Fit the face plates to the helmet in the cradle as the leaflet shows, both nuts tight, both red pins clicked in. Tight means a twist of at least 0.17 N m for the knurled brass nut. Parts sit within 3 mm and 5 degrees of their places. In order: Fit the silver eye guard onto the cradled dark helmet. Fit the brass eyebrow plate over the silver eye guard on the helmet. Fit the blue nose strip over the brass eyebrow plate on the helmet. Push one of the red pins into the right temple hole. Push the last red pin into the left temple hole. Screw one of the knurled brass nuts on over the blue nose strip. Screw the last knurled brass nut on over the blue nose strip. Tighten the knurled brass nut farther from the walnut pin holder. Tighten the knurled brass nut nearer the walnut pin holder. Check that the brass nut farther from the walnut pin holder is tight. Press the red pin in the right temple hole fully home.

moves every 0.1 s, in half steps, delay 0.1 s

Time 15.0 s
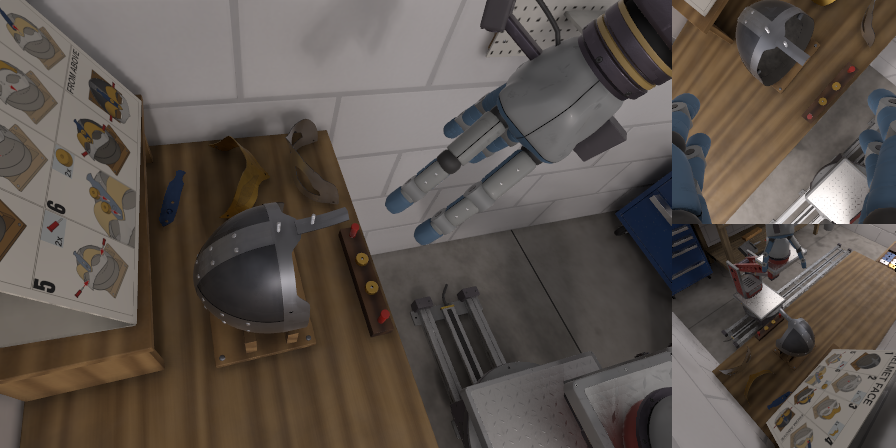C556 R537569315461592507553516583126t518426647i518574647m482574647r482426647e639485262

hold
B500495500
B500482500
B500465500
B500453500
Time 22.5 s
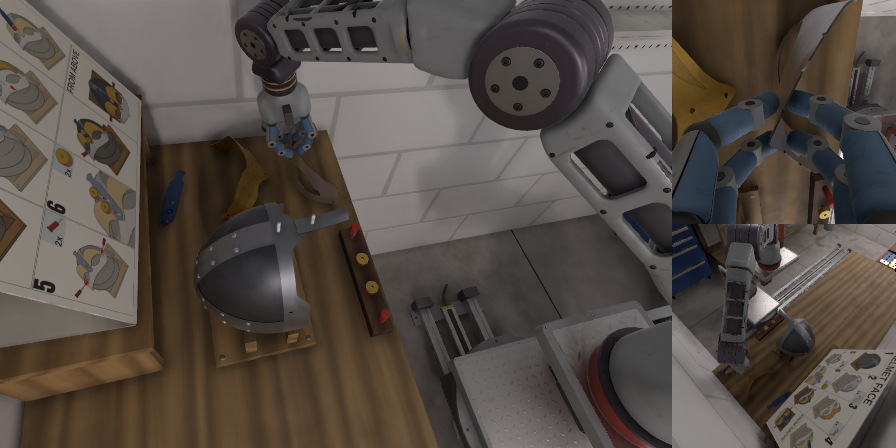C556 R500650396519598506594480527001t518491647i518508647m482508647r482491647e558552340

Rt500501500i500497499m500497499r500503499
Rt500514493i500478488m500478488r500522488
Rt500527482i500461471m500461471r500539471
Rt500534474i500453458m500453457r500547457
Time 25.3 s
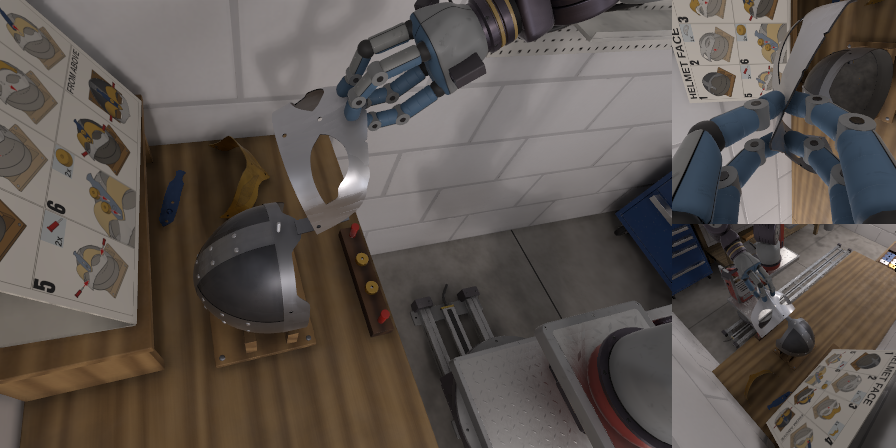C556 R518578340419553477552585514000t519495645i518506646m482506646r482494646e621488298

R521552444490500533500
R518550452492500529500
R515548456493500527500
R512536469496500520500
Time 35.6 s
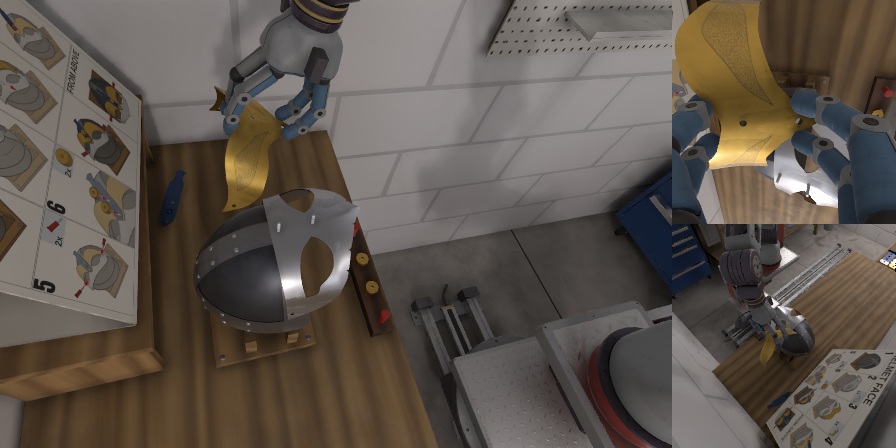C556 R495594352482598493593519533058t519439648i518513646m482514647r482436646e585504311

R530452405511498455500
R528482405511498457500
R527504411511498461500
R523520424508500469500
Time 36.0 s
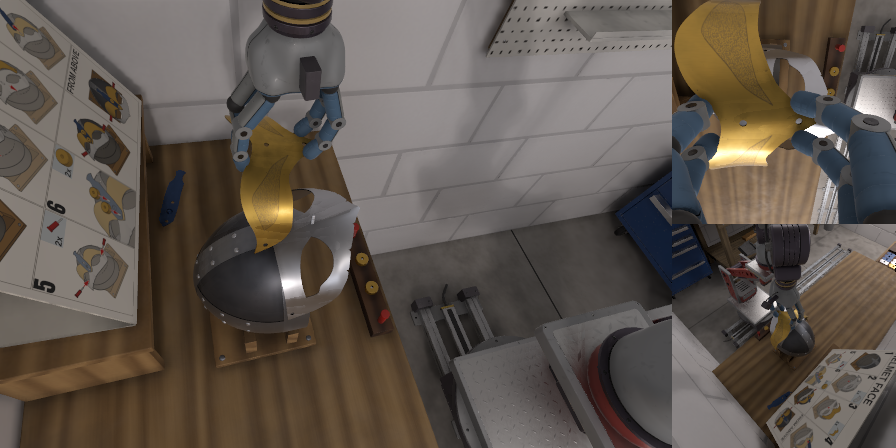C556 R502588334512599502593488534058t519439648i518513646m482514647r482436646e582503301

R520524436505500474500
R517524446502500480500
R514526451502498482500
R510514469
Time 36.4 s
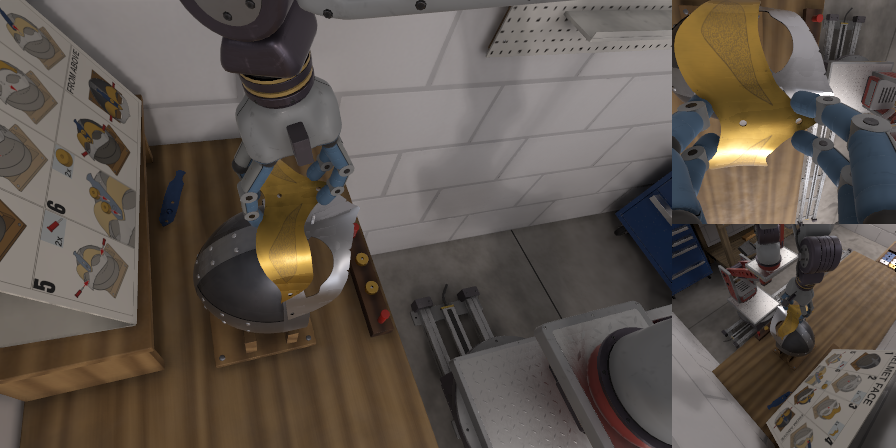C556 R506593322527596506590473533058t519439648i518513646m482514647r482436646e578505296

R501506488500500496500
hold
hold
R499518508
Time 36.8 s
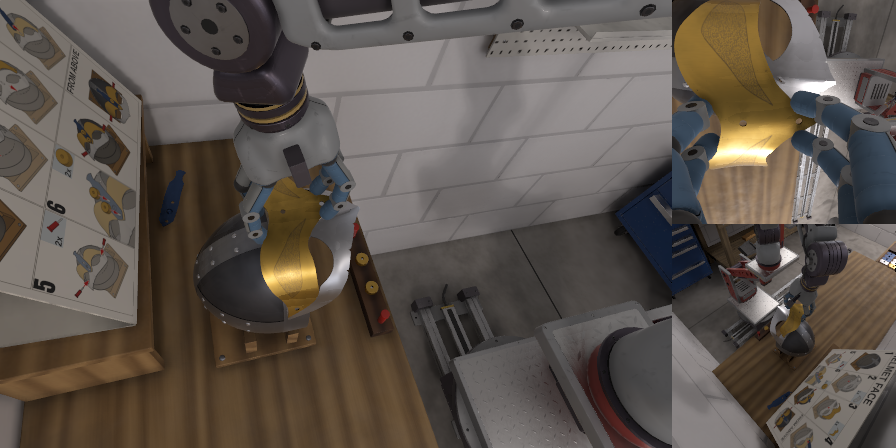C556 R506594320529596506590471533058t519439648i518513646m482514647r482436646e577505295

R494538517
R493550523498500498500
R496546520
R496536514
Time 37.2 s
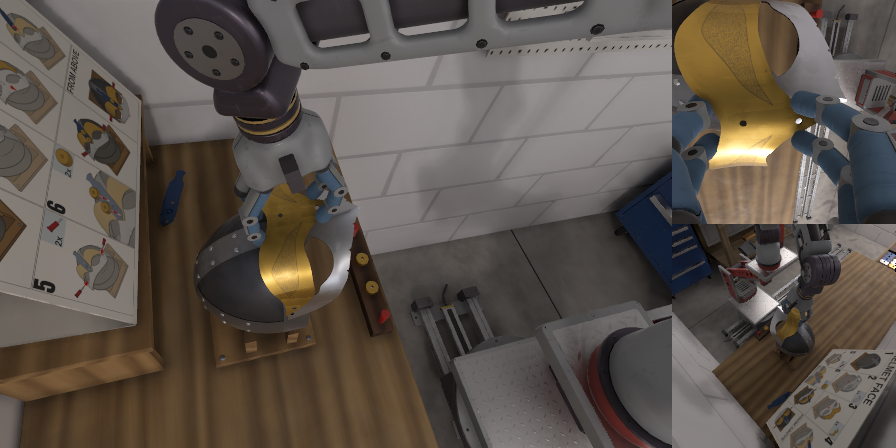C556 R505603324530595506589470533058t519439648i518513646m482514647r482436646e573509298

R498524504
R498516500
R500512500
R500510500
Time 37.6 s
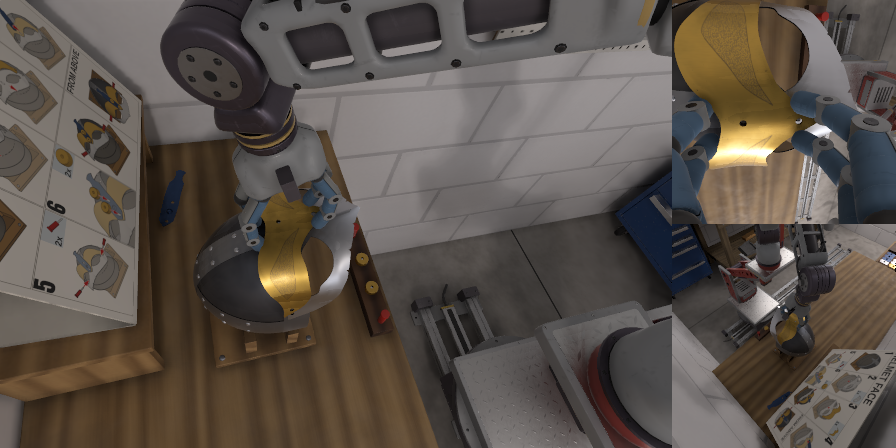C556 R505607325530595506589470533058t519439648i518513646m482514647r482436646e571510298

R500508500
R500506500500500502500
R500504500500500504500
R502504500497500508500
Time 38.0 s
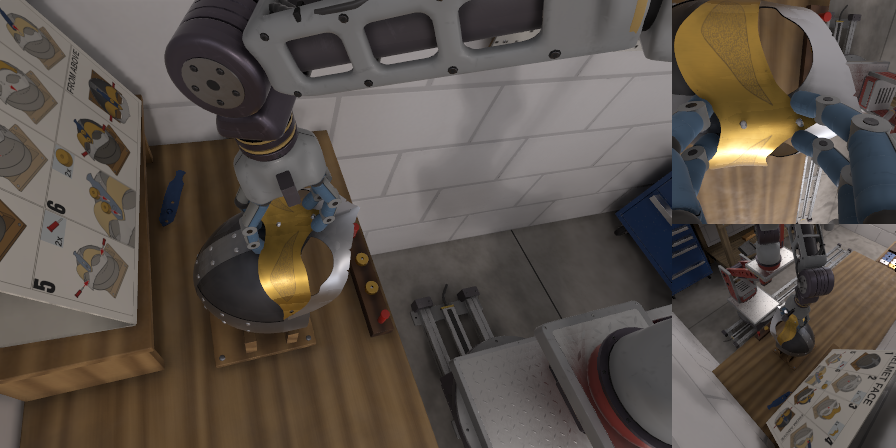C556 R505608325529596506590471533058t519439648i518513646m482514647r482436646e571510299

R502504500497500510500
R502504500497500512500
R502504500499500510500
R502502502499500506500
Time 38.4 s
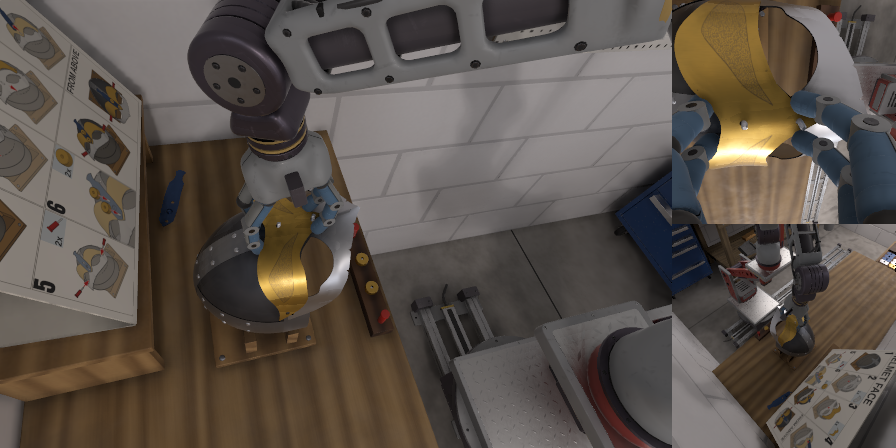C556 R505610325522598504592478534058t519439648i518513646m482514647r482436646e574508299

hold
hold
Rt500494500i500505499m500505499r500498501
Rr500499501
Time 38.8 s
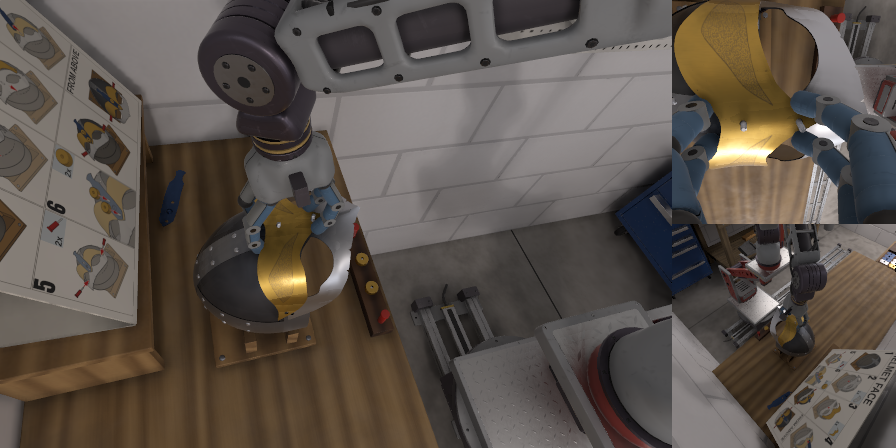C556 R505610325521598504592479534060t519438648i518514645m482514646r482435646e575507299

Rt500493499i500505499m500505499r500499501
Rt500492498i500506499m500507500r500497500
R500502500t500493498i500508501m500507501r500496500
Rt500494499i500506502
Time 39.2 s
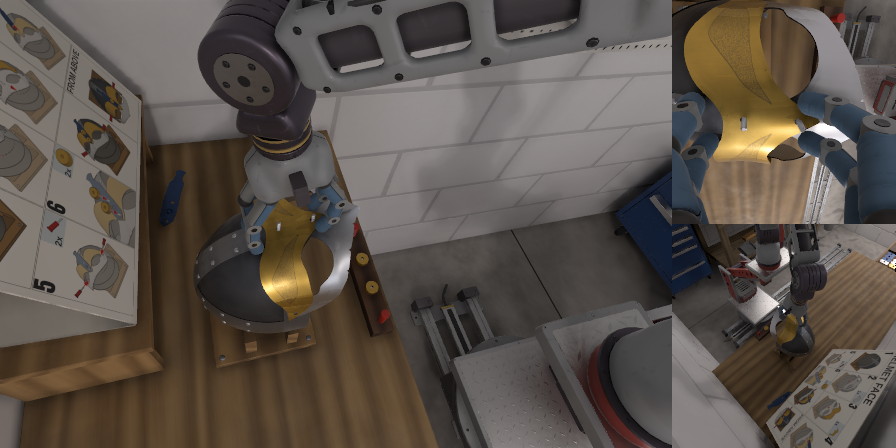C556 R505610325521598504592479534078t519428646i518521644m482522646r482432647e575507299

Rr500499500
Rt500499500
Rt500501500
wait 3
R494478497t499515501i500497500m500497500r500503500
R488458499498496502500t499517501i500496500m500495500r500504500
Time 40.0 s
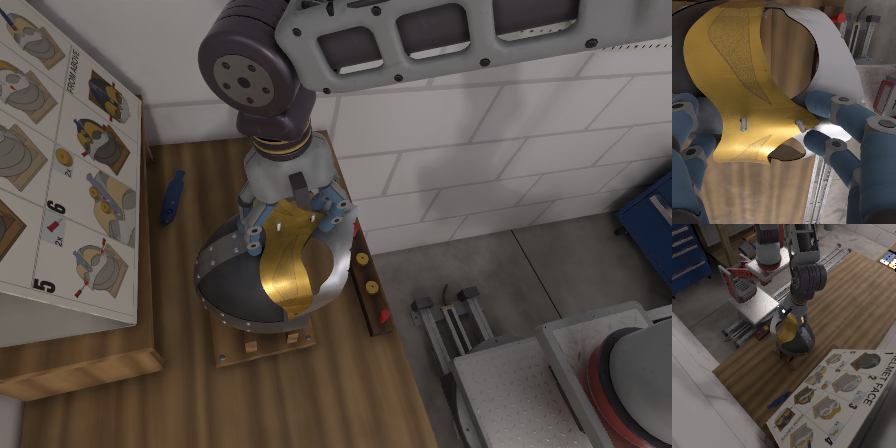C556 R505610325521598504592479534082t519426646i518525646m482524646r482431647e575507299

R481448504496482503500t500515500i500496500r500504500
R476456511491464505500t500510499i500496500m500495500r500504499
R474478519487440510500t500509499i500496500m500495500r500504499
R475500527482420514500t500510500i500496500r500504500
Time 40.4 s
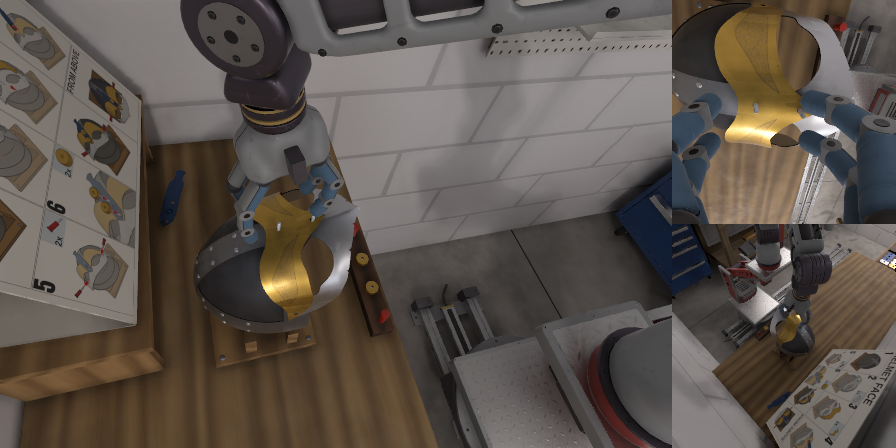C556 R501600326517598502585484551057t518447647i518520646m482519646r482437647e576506299

R474512533482410514500t500508500i500496500m500495500r500506500
R474516535484408516500t500507500i500496500m500495500r500506500
R471516537488408519500t500505500i500496500m500495500r500505500
R471518537492408519500t500505500i500496500m500496500r500506500
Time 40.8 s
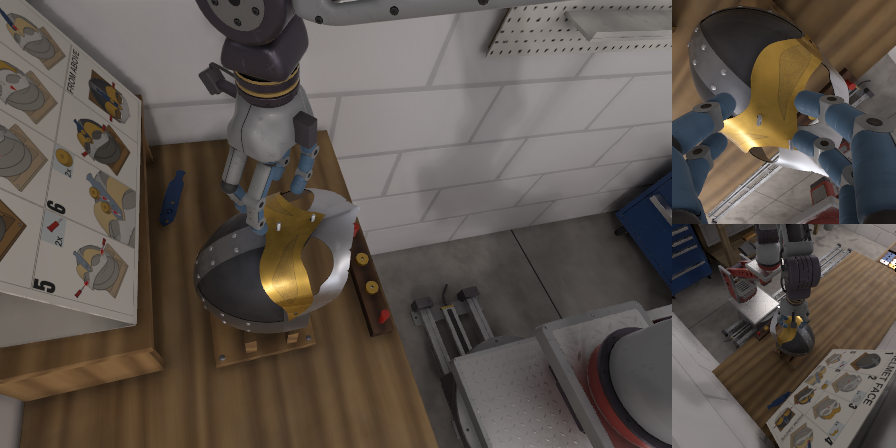C556 R495603333507600497539500592042t518457646i518515646m482513646r482444646e575508304

R469520539496406520500t500505500i500496500r500506500
R471522541497408522500t500505500r500506500
R469524543499408522500t500505500i500498500r500506500
R469526543503408523500t500505500r500506500
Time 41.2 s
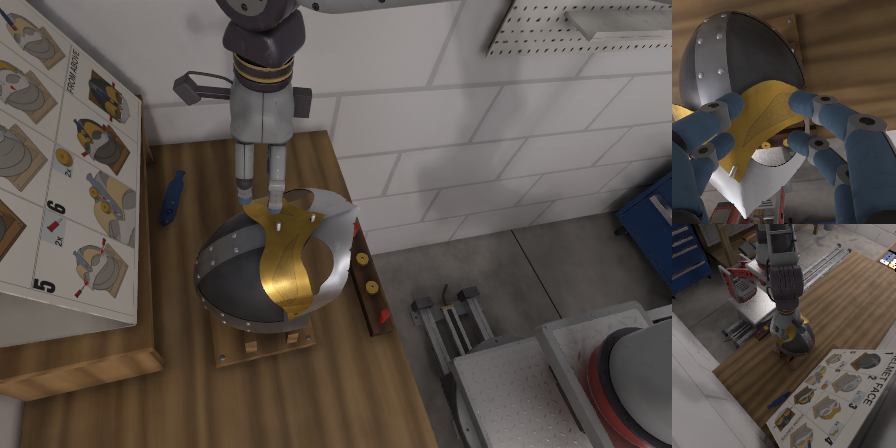C556 R489607341495600494474505597032t518463646i518511646m482510646r482450646e573512310

R467528542507408523500t500505500r500506500
R469530543511408524500t500505500r500506500
R467534542515408524500t500505500r500505500
R467534542519410524500t500505500r500505500
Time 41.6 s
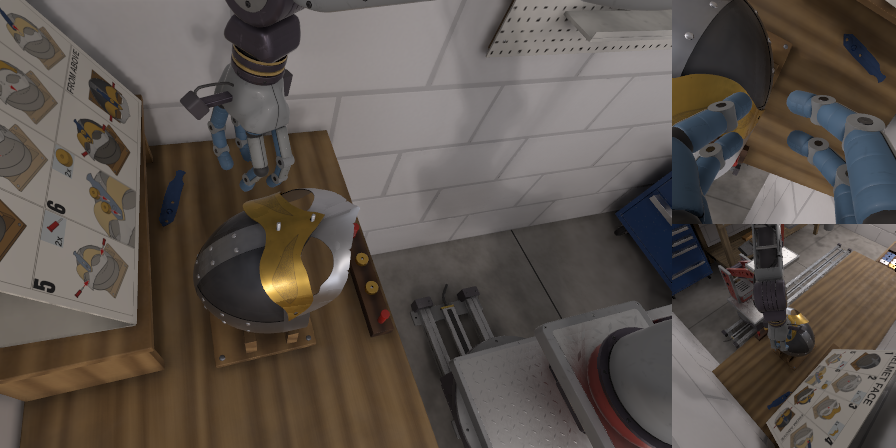C556 R482613349484598492421492561025t518469647i518510646m482510646r482457646e570517315

R465538542521412525500t500505500r500505500
R465540540525412523500t500505500r500505500
R465542540530412522500t500505500r500505500
R465544538532412522500t500505500r500505500
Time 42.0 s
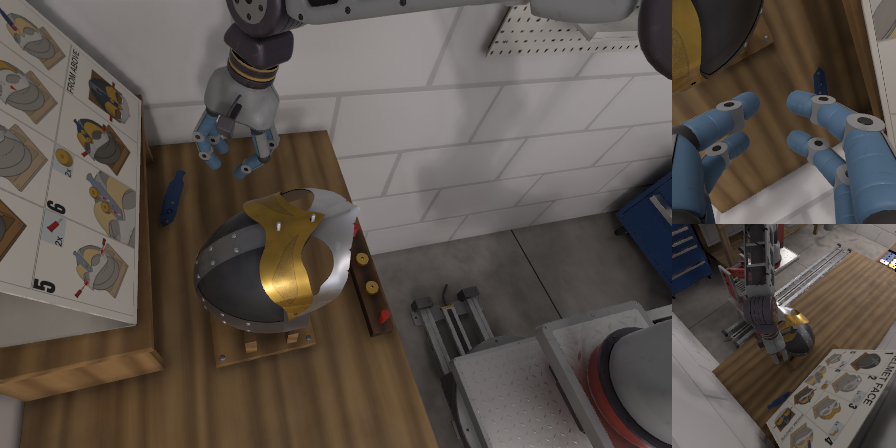C556 R474621358473596493404473500019t518476646i518510646m482510646r482463646e567523321

R463550536536414520500t500505500r500505500
R464550534540416521500t500505500r500505500
R464554530542416517500t500505500r500505500
R466558528544418515500t500505500r500505500
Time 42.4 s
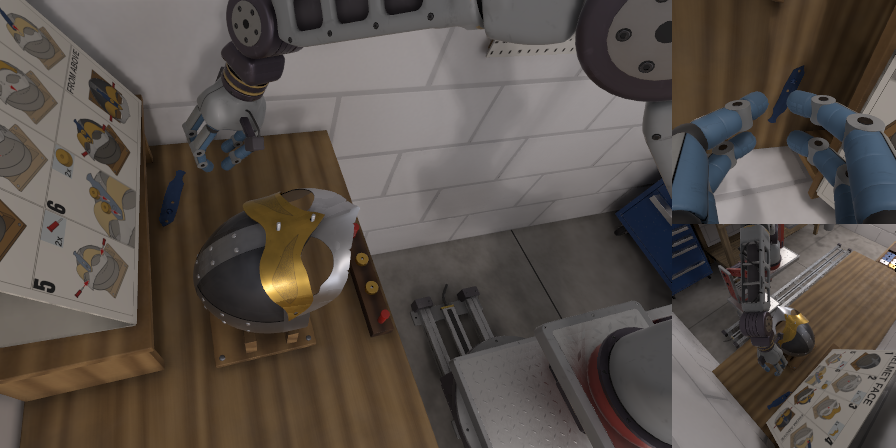C556 R466631365462592496428468439012t518482647i518510646m482510646r482469646e562530325

R465562524547420514500t500505500r500505500
R461562521549424514500t500505500r500505500
R452562512541436511500t500504500r500505500
R445560503531452508500r500504500
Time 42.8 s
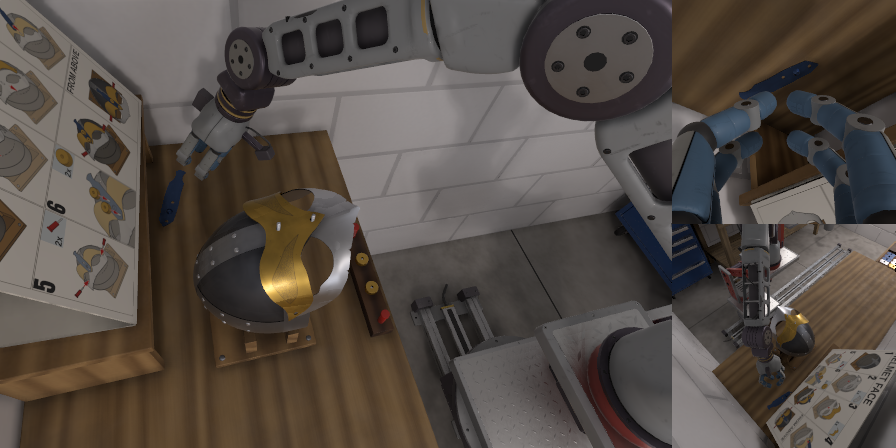C556 R458644370454589502475490404006t518489647i518510646m482510646r482474646e557541328

R440550493518472504500r500504500
R445536487508490503500r500504500
R465518490r500504500
R488506497r500504500
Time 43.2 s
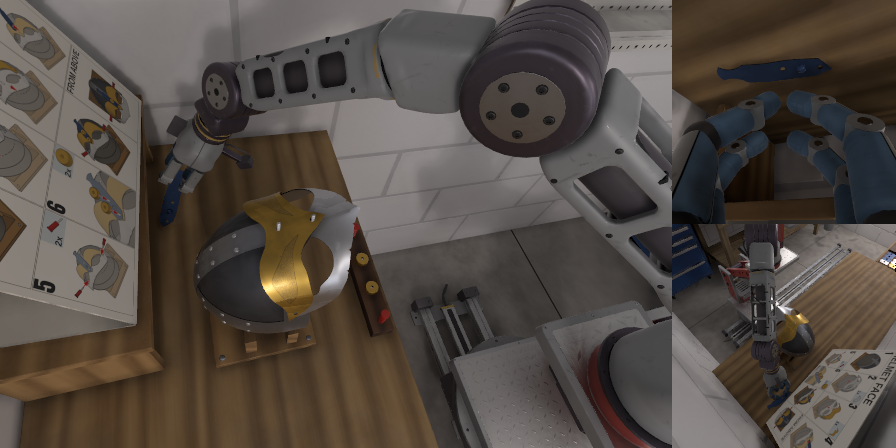C556 R447653369451587504492500400004t518490646i518510646m482510646r482479646e550552327

Rr500504500
R500500500r500504500
R498502502r500504500
R489518507r500504500
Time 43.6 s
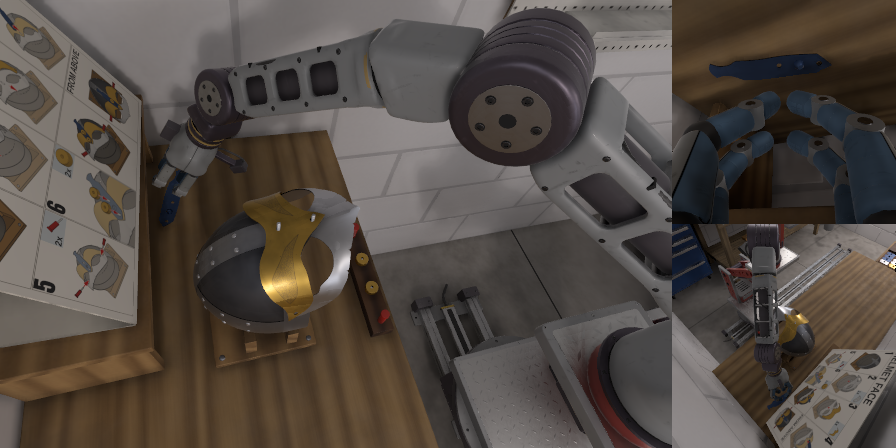C556 R446653369451587504492500400004t518490647i518510646m482510646r482484646e550552327

R480536512r500504500
R476548515r500502500
R476546517r500503500
R478544515
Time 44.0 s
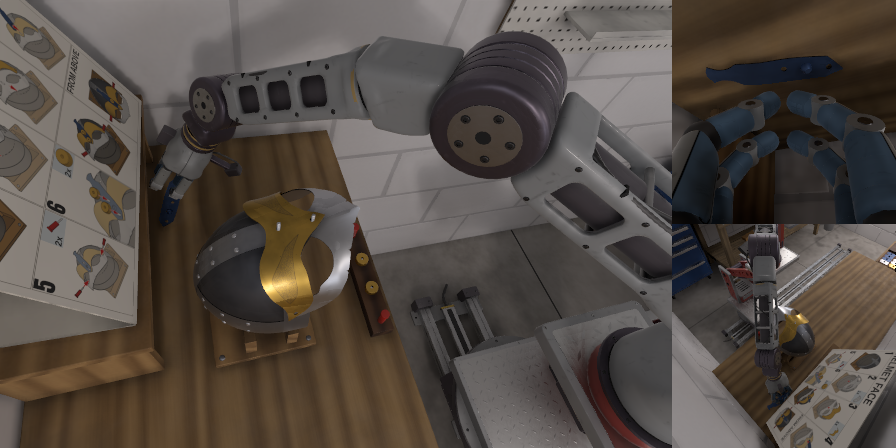C556 R443660371451587504492500400004t518490646i518510646m482510646r482488646e547563329

R480542512
R487532507
R494524503
R498516502
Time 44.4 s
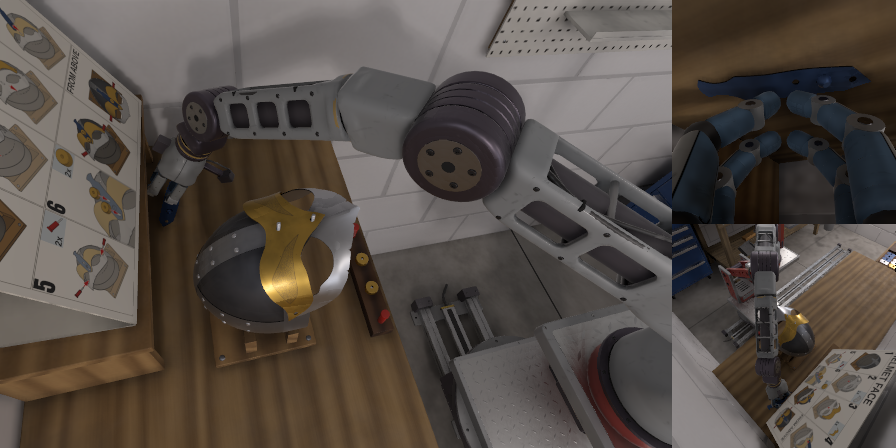C556 R439668373451587504492500400004t518490647i518510646m482510646r482490646e545573330

R502516500
R508514499
R515514496
R525514495t501498501
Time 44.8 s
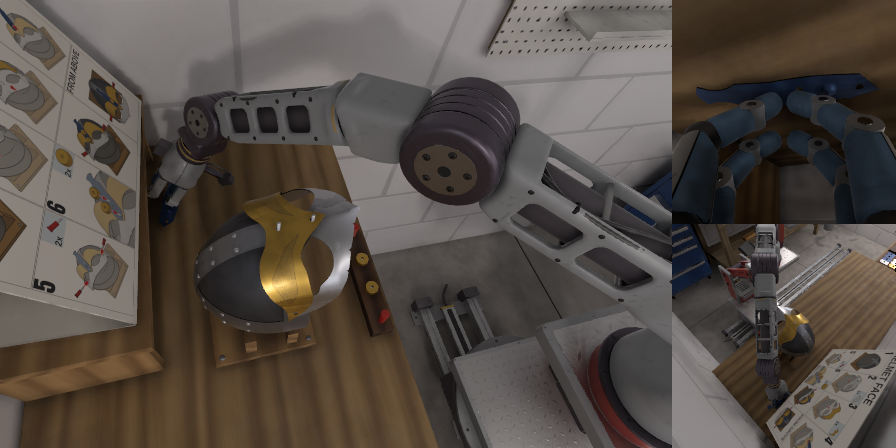C556 R440669374450587504492500400003t517491646i518510646m482510646r482490646e546572331

R537514494
R551514492t502498501
R563514492t502497502i500500501
R572514491t503497502
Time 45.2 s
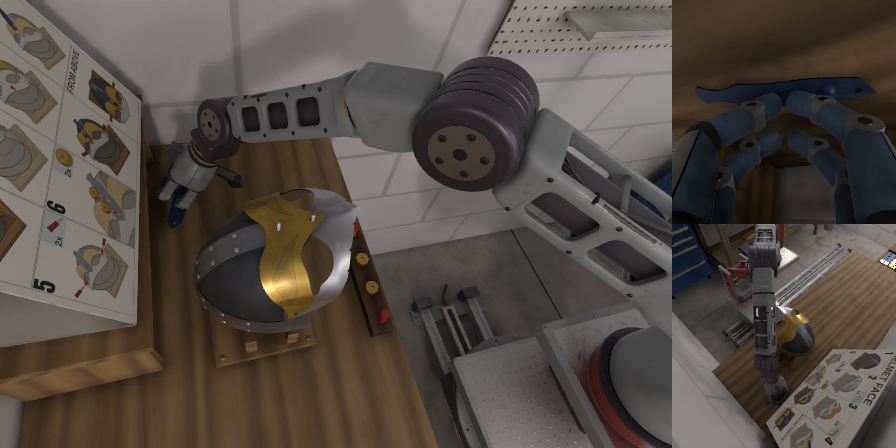C556 R447669372450586504492500400003t517491646i518510646m482510646r482490646e549562331

R574514489
R572514489
R570514490
R559514491
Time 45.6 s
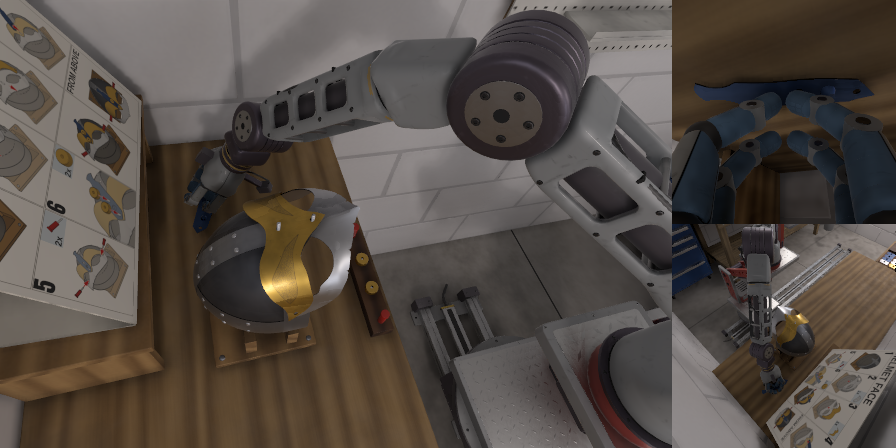C556 R460669371450586504492500400002t518491646i518510647m482510646r482490646e553551332

R545512491t503496502
R527502493
R515490496
R506478499
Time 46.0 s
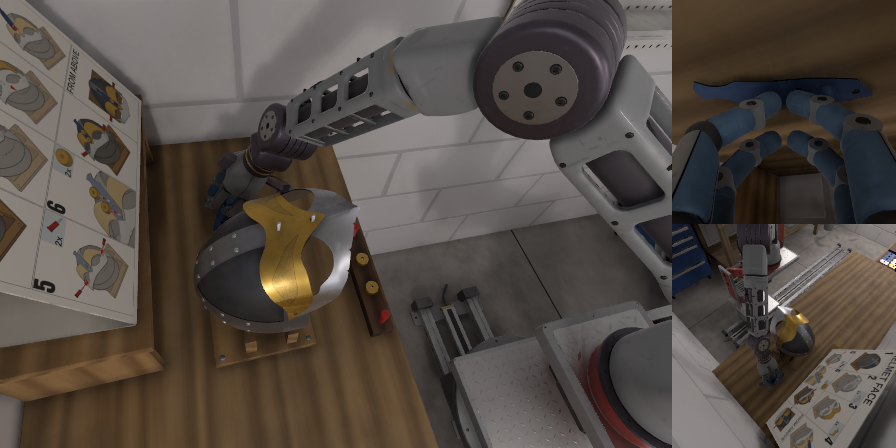C556 R468669370450587504492500400004t519490647i518510647m482510646r482490646e556546332

R502464500t500499500
R500452500t498502499
R500442498
R500434500
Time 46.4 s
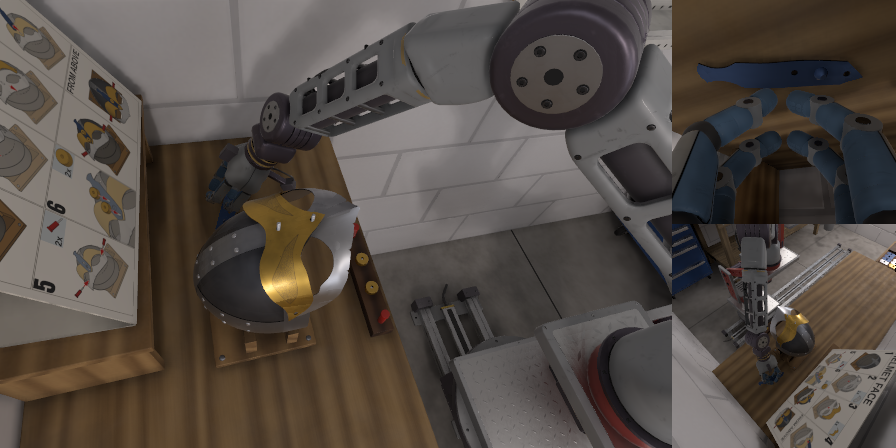C556 R468661370450587504492500400005t519489647i518510647m482510646r482490646e559540330

R500438500
R500462500
R500486498
R500500500
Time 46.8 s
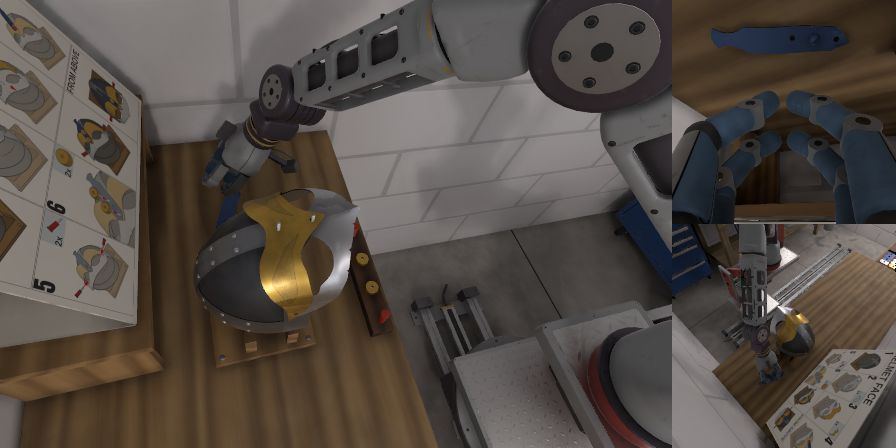C556 R468651370451587504492500400005t519489647i518510647m482510646r482490646e561535329

hold
hold
Rt500491502i500509502m500509503r500491503
Rt500471506i500530506m500530506r500470506
Rt500455504i500550503m500549503r500452503
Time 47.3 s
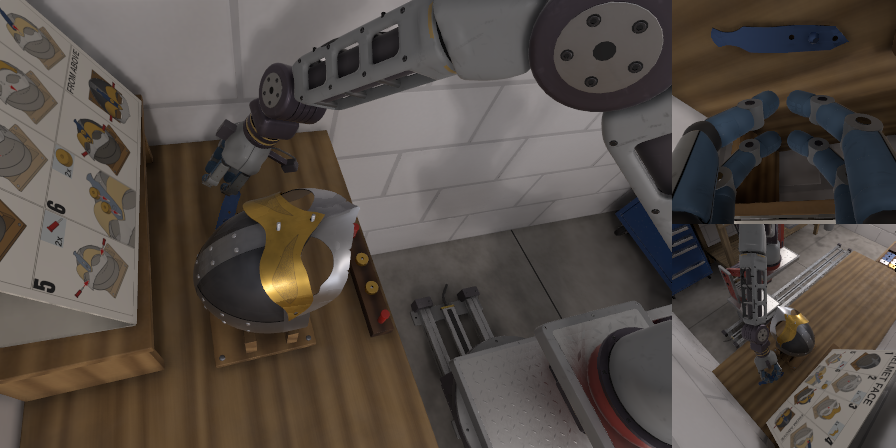C556 R468650370451587504492500400015t519484649i518515648m482515648r482485648e561535329

Rt500452498i500552497m500552497r500452498
Rt500467494i500536494m500537494r500463494
Rt500481495r500480495
Rt500491497
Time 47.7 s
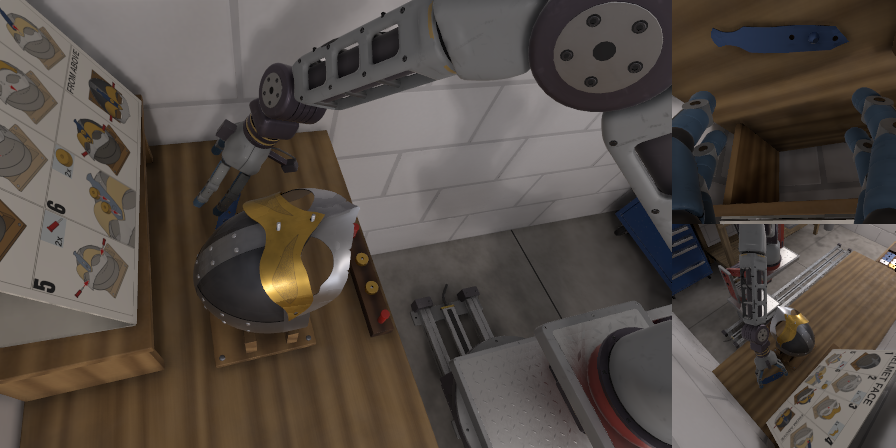C556 R468650370451587504492500400123t519431648i518570648m482570648r482431648e561535329

Rm500502499
R500500500498502500500t500506500i500499500m500499500r500501500
R500502500490516499500t500511500i500495499m500495500r500505500
R500502500478536497500t500512500i500492500m500492500r500508500
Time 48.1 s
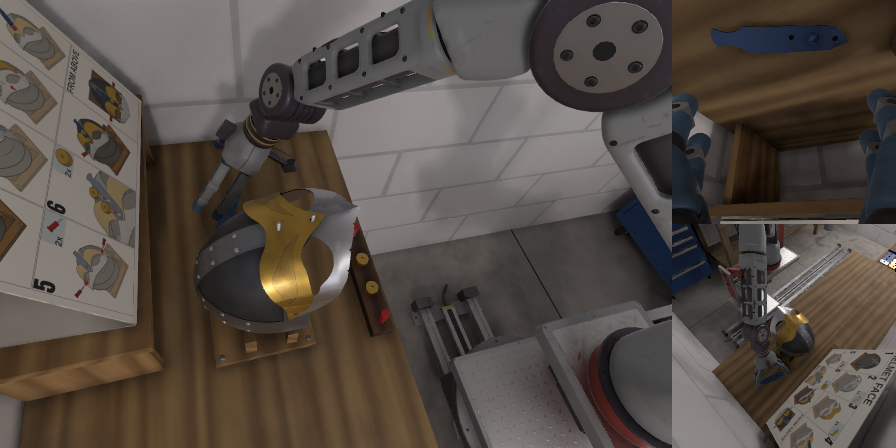C556 R468651370451587503491499400126t519429647i518572647m482573647r482428647e561535329

R500504500466554496500t500510499i500491499m500490499r500510499
R502504502458566495500t500507499i500491499m500490499r500510499
R502506504454572494500t500505500i500490500m500490500r500510500
R502506502454574494500t500504500i500490500m500490500r500510500
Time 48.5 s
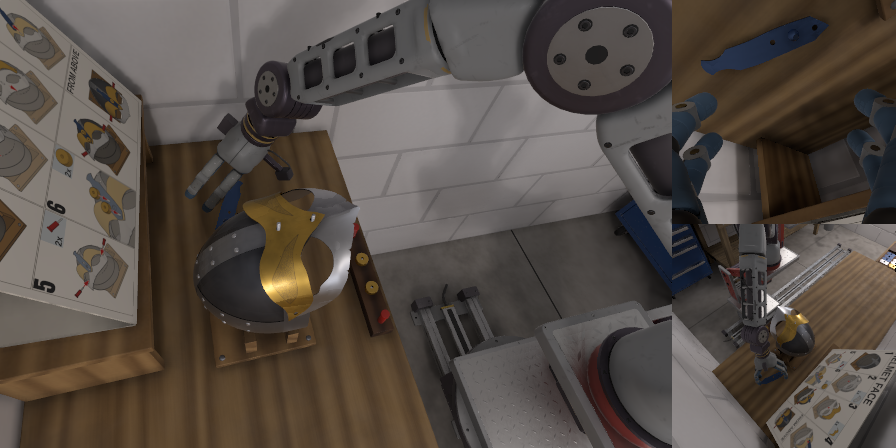C556 R469651370455589501452476415102t519442646i518560647m482560646r482440646e560537330

R502506502457574493500t500505500i500489500m500489500r500511500
R502504502459576491500t500506500i500489500m500489500r500511500
R500504502459578489500t500507500i500489496m500489496r500511496
R500506502459578489500t500507500i500489491m500489491r500511491
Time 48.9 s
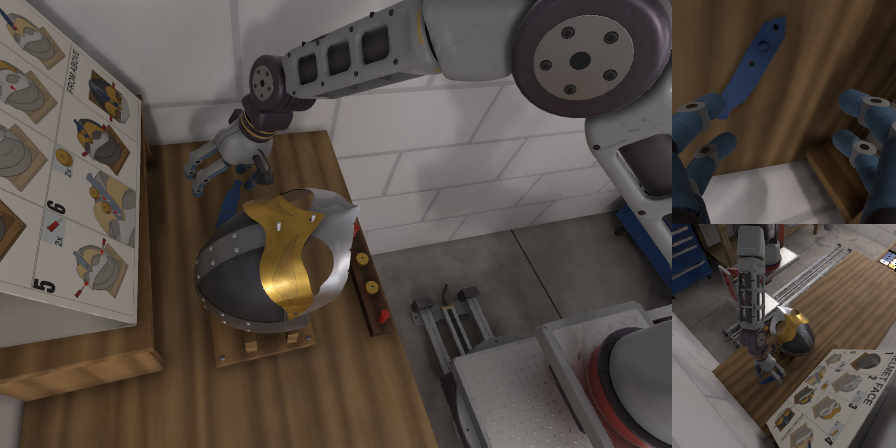C556 R469652370459591497416461461082t519449647i518547647m482547646r482453646e559540331

R502506502463578488500t500508498i500489487m500489487r500511487
R502504502465578488500t500508494i500490488m500490488r500510488
R500504500465578486500t500508491i500496493m500496493r500504493
R502506502467580486500t500509489i500497497m500497497r500503497
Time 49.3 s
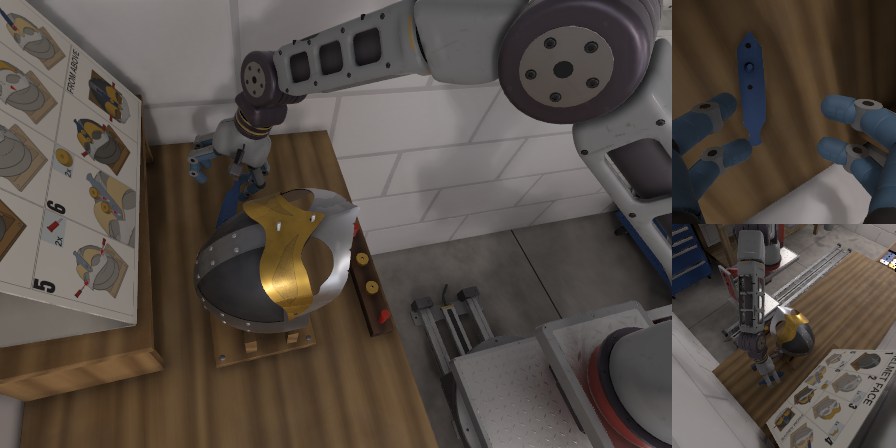C556 R469654370465593494408467522056t519459642i518532632m482532632r482468632e558543332

R502506502469582486500t500509490
R502504500472582484500t500507498i500495498m500495498r500505498
R500506502474582485500t500496503i500499500m500499500r500501500
R500506500476582485500t500498499
